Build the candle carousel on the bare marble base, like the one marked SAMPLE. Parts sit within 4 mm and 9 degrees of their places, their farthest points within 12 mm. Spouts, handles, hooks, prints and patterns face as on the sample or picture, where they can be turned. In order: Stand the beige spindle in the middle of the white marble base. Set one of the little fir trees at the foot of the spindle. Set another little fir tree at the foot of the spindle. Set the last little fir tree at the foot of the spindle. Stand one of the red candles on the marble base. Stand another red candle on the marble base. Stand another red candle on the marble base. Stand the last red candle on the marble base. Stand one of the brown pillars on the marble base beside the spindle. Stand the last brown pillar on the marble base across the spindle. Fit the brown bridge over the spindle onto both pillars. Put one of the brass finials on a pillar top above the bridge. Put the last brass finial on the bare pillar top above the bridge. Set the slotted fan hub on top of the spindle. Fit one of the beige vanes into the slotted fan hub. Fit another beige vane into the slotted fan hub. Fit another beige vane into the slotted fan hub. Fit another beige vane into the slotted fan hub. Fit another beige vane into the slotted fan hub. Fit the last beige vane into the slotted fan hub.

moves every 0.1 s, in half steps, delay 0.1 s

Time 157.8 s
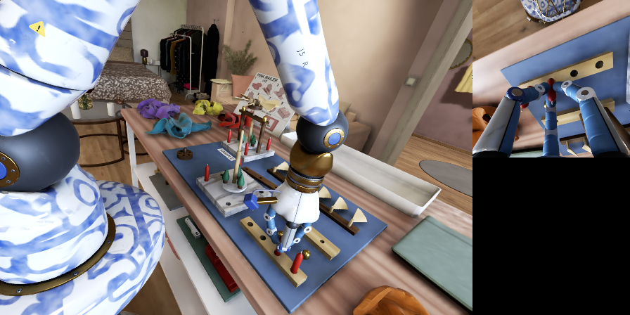C528 R537587327501600500529500596007t500490646i510506646m489506646e484463319

R489462515500498500500
R477446533500496500500
R466448564501494498500
R461464590501492498500
R466478603500490500500
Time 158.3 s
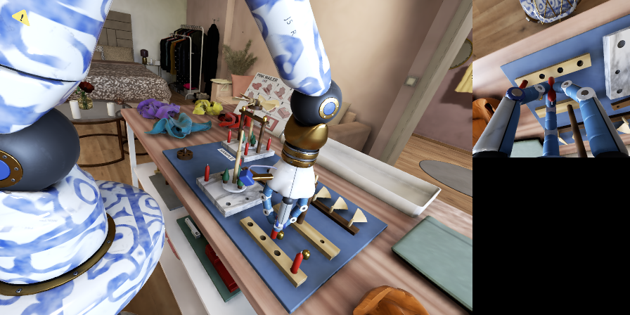C528 R533577334502600500526499596007t500490646i510506646m489506646e475459319

R478486610500488500500
R493496612502488501500
R507502614503490499500
R520514605503490499500
R526522590503492499500
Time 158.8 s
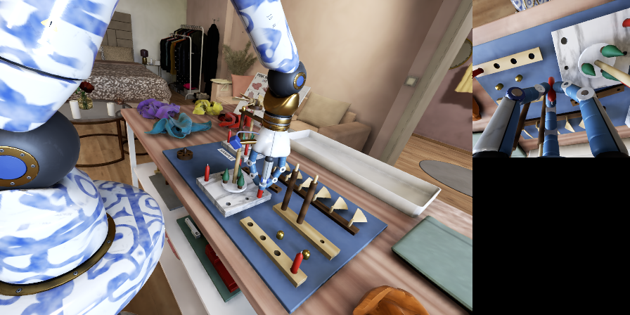C528 R529574363502600501517499599007t500490646i510506646m489506646e474460329

R522528560503494499500
R515528531
R507516509
R502506501
hold
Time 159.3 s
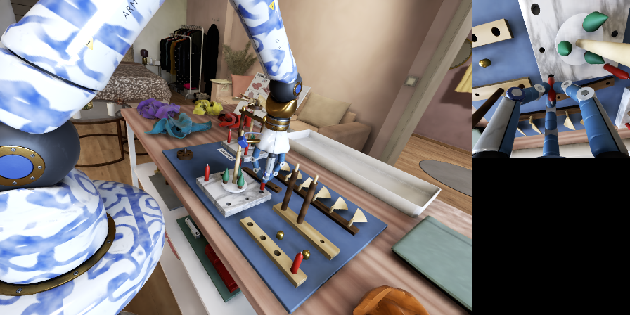C528 R534580378503600502512498599007t500490646i510506646m489506646e482467337

R501500498
hold
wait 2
R500504500
R502510501
R502514501
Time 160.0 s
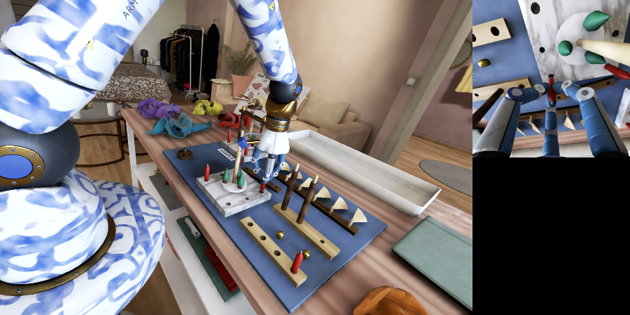C528 R534581377503600502512498599007t500490646i510506646m489506646e482467337

R500514500
R498512499
R498514499503498499500
R501520498
R501524498
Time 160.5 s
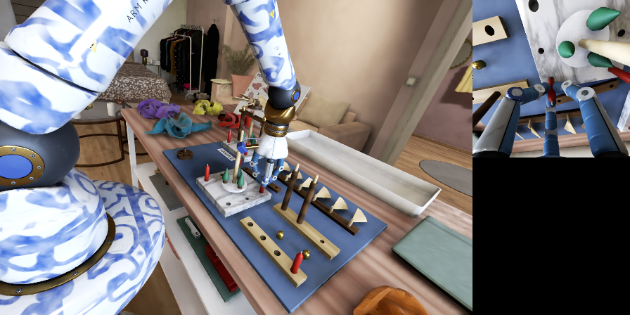C528 R534584378503600503512497599007t500490646i510506646m489506646e484468338

R500520500
hold
R500504500
R500500500
R500500500
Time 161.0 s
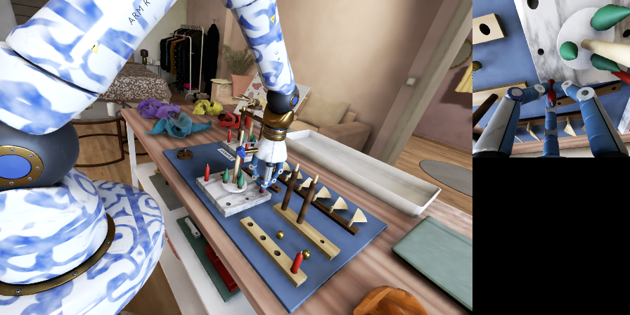C528 R534586377503600503511497599007t500490646i510506646m489506646e484469338

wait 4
R500500500t500507497i490494495m510495495
R500498500t500499500i499500500m501500500
Ri501500500m499500500
Rt500499499i501501499m499501499
Rt500499499i501501499m499501499
Rt500498500i502501500m498501500
Rt500492500i506504500m494504500
hold
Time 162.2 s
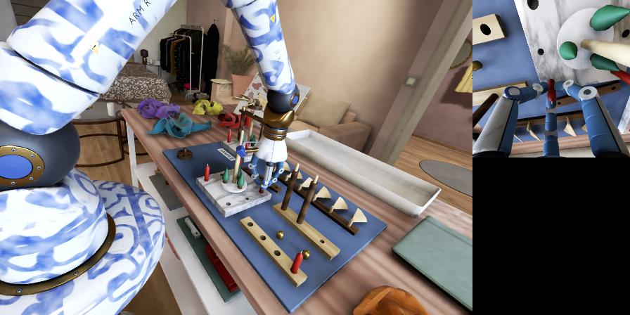C528 R534586377503600503511497599013t500487646i513507646m487507646e484469338

Rt500494500m496503500
Ri502501500
R500496500
R500484500
R499466497
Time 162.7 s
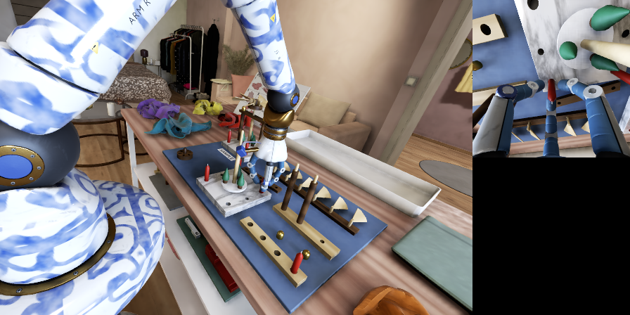C528 R534585377503600503511497599026t500479646i518511646m482510646e484469338

R496440485500502500500
R492420468500504500500
R486426437497506501500
R484446410497508503500
R492470394498508504500
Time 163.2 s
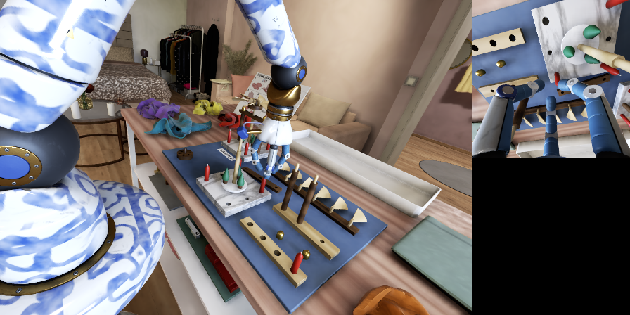C528 R532570370504600503514497599026t500479646i518511646m482511646e475461330

R499486386498508504500
R510498387497508503500
R520506389497508501500
R530516391497510501500
R537522394497510501500
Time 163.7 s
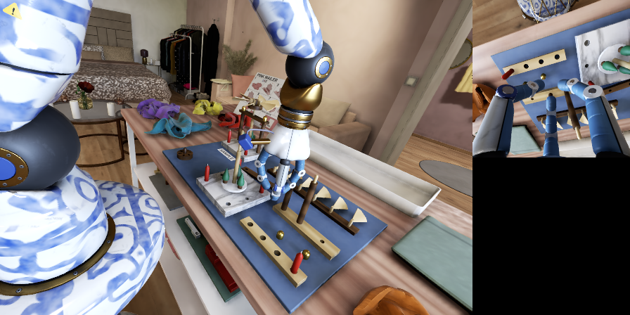C528 R533567341502600502521498598026t500479646i518511646m482511646e469456319

R545530406497508501500
R546538420497506501500
R534538447497504501500
R519530471
R508516491
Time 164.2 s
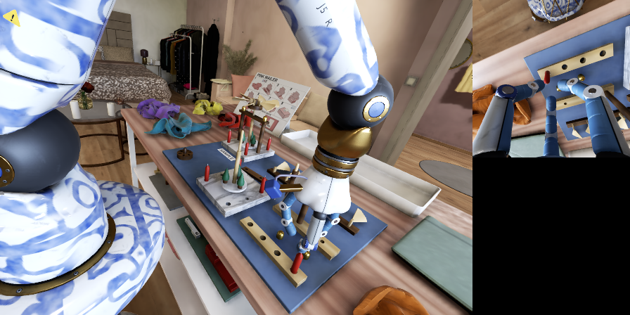C528 R543575318500600500528500596026t500479646i518511646m482511646e480461314

hold
hold
hold
hold
R497512501500502500500
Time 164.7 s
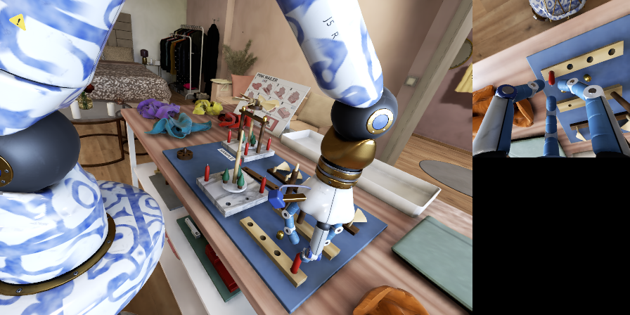C528 R544577317501600500528500596026t500479646i518511646m482511646e481462314

R497524501
R497538501
R499546502503500499500
R500538500
R500520500500500500500
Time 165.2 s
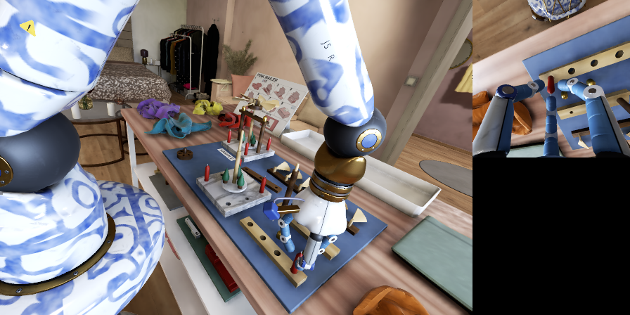C528 R543584317501600500529500596026t500479646i518511646m482511646e486464315

R500506500
R500502500
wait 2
Rt500501500i498499500m502499500
Rt500504500i496498500m504498500
hold
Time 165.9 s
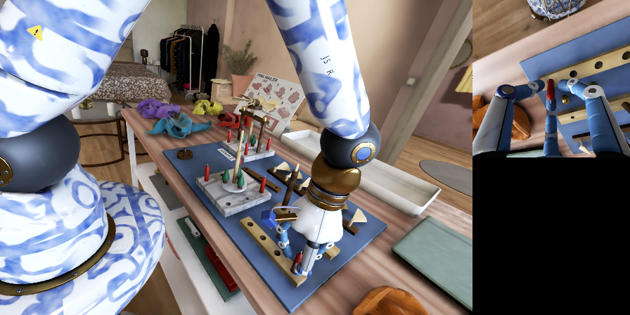C528 R543587317501600500529500596026t500479646i518510646m482510646e487465315

Ri496498500m504498500
Rt500504500i496498500m504497500
Ri496498500m504497500
Rt500504500i496498500m504497500
Rt500504500i496497500m504498500
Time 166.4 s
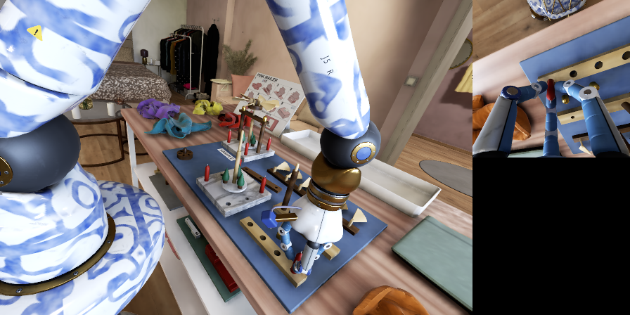C528 R543587317501600500529500596013t500485646i512508646m488507647e487465315

Rt500502501i498499500m501500500
Rt500504498i494496496m507496496
Rt500509494i487492491m514492491
Rt500514491i482489487m519489486
Rm518490488
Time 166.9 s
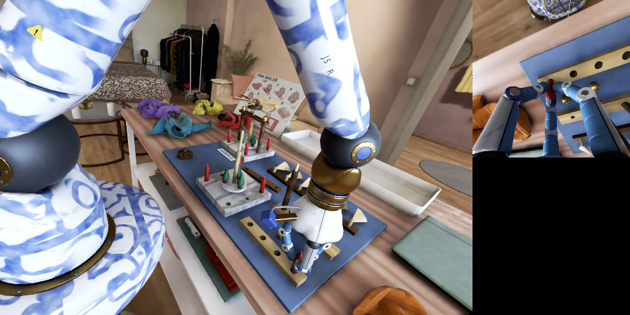C528 R543587317501600500529500596008t500487646i510506646m490505646e487465315

Rt500513493i483491489
hold
hold
R500492500
R497480503
R487458516
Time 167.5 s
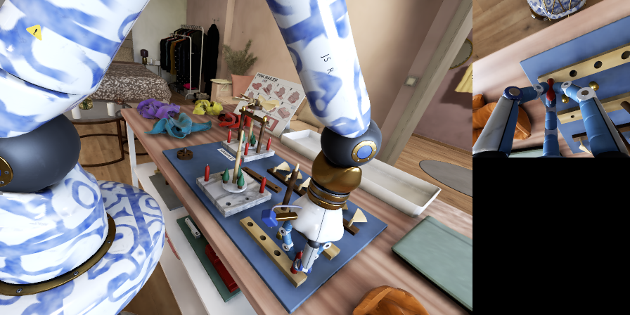C528 R543586317501600500529500596007t500488645i510506645m490505646e487465315

R472442534
R452448560
R438466578
R431480588
R429488589
